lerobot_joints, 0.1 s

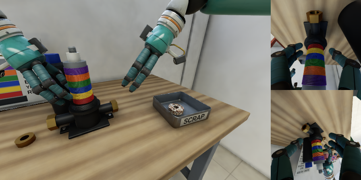R joints 73 59 -56 105 -81 63 73, 471 -69 160, 7 57 -82, -96 26 10, 70, tips 0 -44 146, 12 43 147, -12 43 146. L joints 101 64 -100 98 -60 43 51, 500 116 129, 9 -48 -87, 98 19 -1, 71, tips 0 45 145, 12 -43 147, -12 -44 146. Torso joints 479. Base. Head -12 24. Camera 198 -20 252, 89 -20 -41, -21 -98 0
{"right_j1.pos": 72.9, "right_j2.pos": 58.8, "right_j3.pos": -56.4, "right_j4.pos": 104.7, "right_j5.pos": -81.2, "right_j6.pos": 63.0, "right_j7.pos": 73.4, "right_grip.pos": 56, "right_thumb_x.pos": 0.0, "right_thumb_y.pos": -44.5, "right_thumb_z.pos": 145.8, "right_index_x.pos": 11.5, "right_index_y.pos": 42.9, "right_index_z.pos": 147.1, "right_middle_x.pos": -11.5, "right_middle_y.pos": 42.7, "right_middle_z.pos": 146.2, "left_j1.pos": 101.1, "left_j2.pos": 63.6, "left_j3.pos": -100.4, "left_j4.pos": 98.5, "left_j5.pos": -59.5, "left_j6.pos": 43.2, "left_j7.pos": 51.1, "left_grip.pos": 57, "left_thumb_x.pos": 0.0, "left_thumb_y.pos": 44.9, "left_thumb_z.pos": 145.4, "left_index_x.pos": 11.5, "left_index_y.pos": -43.3, "left_index_z.pos": 146.7, "left_middle_x.pos": -11.5, "left_middle_y.pos": -43.8, "left_middle_z.pos": 146.4, "t1.pos": 479.2, "forward.pos": 0.0, "left.pos": 0.0, "turn_left.pos": 0.0, "pan.pos": -12.4, "tilt.pos": 24.1}

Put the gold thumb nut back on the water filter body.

{"right_j1.pos": 72.8, "right_j2.pos": 58.8, "right_j3.pos": -56.4, "right_j4.pos": 104.6, "right_j5.pos": -81.2, "right_j6.pos": 63.0, "right_j7.pos": 73.4, "right_grip.pos": 56, "right_thumb_x.pos": 0.0, "right_thumb_y.pos": -45.0, "right_thumb_z.pos": 145.8, "right_index_x.pos": 11.5, "right_index_y.pos": 43.2, "right_index_z.pos": 147.1, "right_middle_x.pos": -11.5, "right_middle_y.pos": 43.0, "right_middle_z.pos": 146.2, "left_j1.pos": 103.5, "left_j2.pos": 66.1, "left_j3.pos": -103.6, "left_j4.pos": 101.2, "left_j5.pos": -63.0, "left_j6.pos": 44.2, "left_j7.pos": 56.5, "left_grip.pos": 49, "left_thumb_x.pos": 0.0, "left_thumb_y.pos": 40.5, "left_thumb_z.pos": 145.4, "left_index_x.pos": 11.5, "left_index_y.pos": -38.9, "left_index_z.pos": 146.7, "left_middle_x.pos": -11.5, "left_middle_y.pos": -39.3, "left_middle_z.pos": 146.4, "t1.pos": 479.2, "forward.pos": 0.0, "left.pos": 0.1, "turn_left.pos": 0.0, "pan.pos": -12.4, "tilt.pos": 24.1}
